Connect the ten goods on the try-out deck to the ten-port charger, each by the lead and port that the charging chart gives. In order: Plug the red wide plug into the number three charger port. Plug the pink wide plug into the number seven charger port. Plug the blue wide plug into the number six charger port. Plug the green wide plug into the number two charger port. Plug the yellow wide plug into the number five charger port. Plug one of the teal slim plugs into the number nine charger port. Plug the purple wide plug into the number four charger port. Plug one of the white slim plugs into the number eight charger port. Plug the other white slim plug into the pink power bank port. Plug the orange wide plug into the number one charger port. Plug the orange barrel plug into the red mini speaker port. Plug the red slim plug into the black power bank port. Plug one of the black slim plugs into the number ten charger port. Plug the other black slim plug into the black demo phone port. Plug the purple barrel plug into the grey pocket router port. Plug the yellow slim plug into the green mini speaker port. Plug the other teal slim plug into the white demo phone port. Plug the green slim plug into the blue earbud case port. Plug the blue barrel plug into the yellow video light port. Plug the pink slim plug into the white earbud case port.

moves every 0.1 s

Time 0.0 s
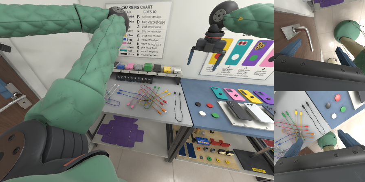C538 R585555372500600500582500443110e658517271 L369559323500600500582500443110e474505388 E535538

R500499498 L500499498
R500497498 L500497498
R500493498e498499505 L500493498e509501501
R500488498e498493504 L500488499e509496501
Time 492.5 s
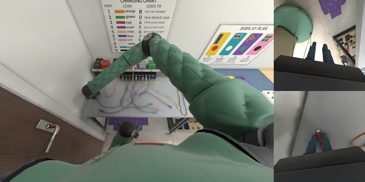C555 R406685365480591536587499550019e521568373 L499687287522597508563480575021e431676178 E491554

R501504499
hold
hold
R501498499500500500481
hold
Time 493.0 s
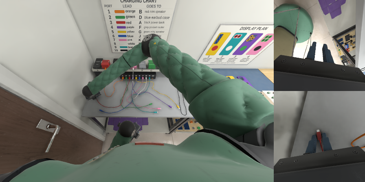C555 R406685365480591536587499550019e520569373 L499687287522597508563480575021e431676179 E491554

hold
hold
hold
hold
R501480502500501500500
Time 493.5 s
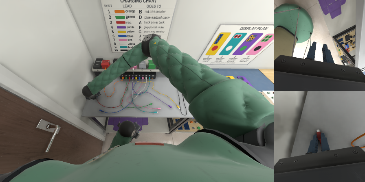C555 R406685365480591536587499550011e520569373 L499687287522597508563480575021e431676179 E491554

R501462508500504500500e505479504
R500453524500510500500e506472505
R499456538499515500500e503479503
R498461548499518500500e503485502
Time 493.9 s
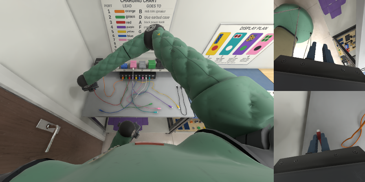C555 R405667377486592538594500535011e523559375 L499687287522597508563480575021e431677179 E491554

R498463555500520500500e497486500
R498470556500521500500e496495499
R498470557500520500500e493497498
R500479553500514500500e493501498
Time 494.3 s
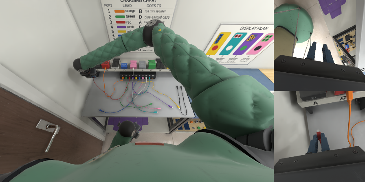C555 R404654401498592539600499507011e522554375 L499687287522597508563480575021e431677178 E491554

R500483550501510500500e491501497 Le501499503
R501492539e492506497
R501496527e494506498 Le500498503
R501500513
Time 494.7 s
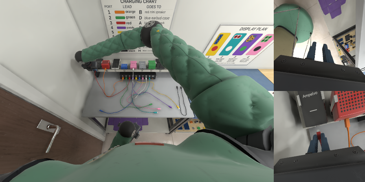C555 R404653416501592539600499500011e519554374 L499687287522597508563480575021e431676178 E491554

hold
hold
hold
R501499503500500501500
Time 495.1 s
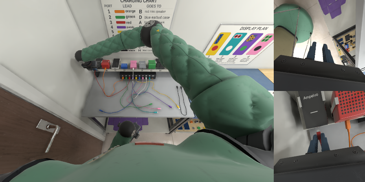C555 R404652417500592540600499501011e519555374 L499687287522597508563480575021e431676178 E491554

R501498507
R502498508
R502498507
R502498507
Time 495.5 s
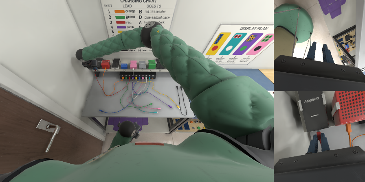C555 R404652420500592539600500501011e519556374 L499687287522597508563480575021e431676178 E491554

R502498508
R501498509
R501498510
hold
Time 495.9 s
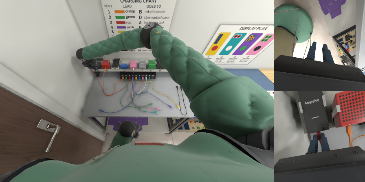C554 R403652421500593538600500500011e519557374 L499687287522597508563480575021e431676179 E491554

R501498506502500501500
R501498503
R502498500
hold
R502498500
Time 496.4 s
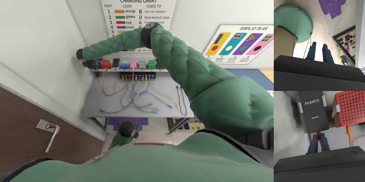C555 R404652421499592539600500500011e520556374 L499687287522597508563480575021e431676179 E491554

hold
hold
R501498500500500500510
hold
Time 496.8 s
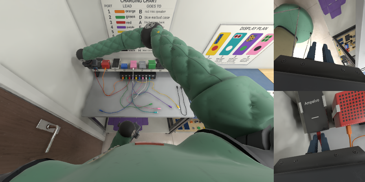C555 R404652421499592539600500501011e520556374 L499687287522597508563480575021e431676178 E491554

hold
hold
R502497496
R502488484e501491500
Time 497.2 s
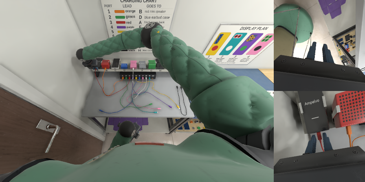C555 R404652420499592539600500500021e520556374 L499687287522597508563480575021e431676178 E491554

R502480469e503485501 Le502501504
R508485456e508487503
R518497451e515493505
R537501465501501500500
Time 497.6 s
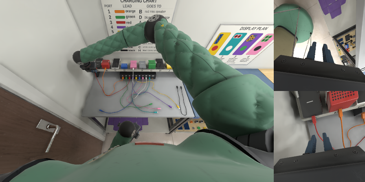C555 R407647405499592539600501501021e525549376 L499687287522597508563479575021e431676178 E491554

R554506478
R562506490500500500500e550495509
R564507494e552495507 Le500498503
R565506496e553496505
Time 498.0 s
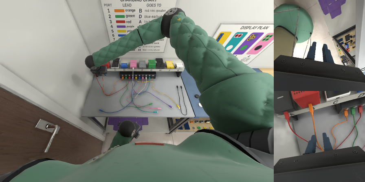C555 R431649398499591541600501501021e545545379 L499686287522597508563480575021e431676178 E491554

R564506496e555499503
R564507496501500500500e555500500 Le501502504
R564506496e554498498
R565508496e555500495 Le503509506
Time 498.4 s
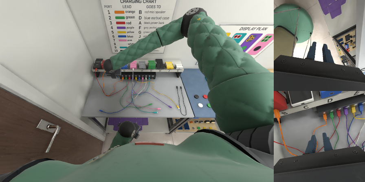C555 R458655397499591541600501501021e569545380 L499688287522597508563480575021e430676178 E491554

R562504497501501499500e553498493
R563509495e555503490
R563504497501500500500e555497488 Le502501505
R562506496e555499485
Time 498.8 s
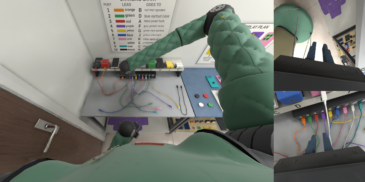C555 R484655396499591543600501500021e593542376 L499685287522597508563480575021e430676179 E491554

R561505496501500499500e554500483
R562508495e553503480
R560506496501500500500e553499477
R561506496e552499474
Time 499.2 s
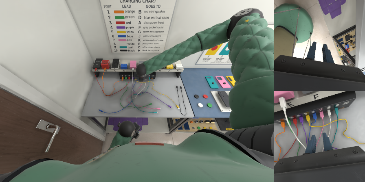C555 R511660395499590544600501501021e617542367 L498687287522597508563480575021e430676178 E491554

R561506496e551501471
R562505496501501499500e552501468
R561506495e551502465
R562506496501500500500e551501461
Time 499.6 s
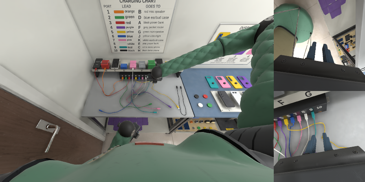C555 R537663394500589545600500500021e640542353 L498687287522597508563480575021e429676178 E491554

R560506496501500500500e547501460
R561505496e545502457
R562506496e544504454
R559506496501500500500e538504455
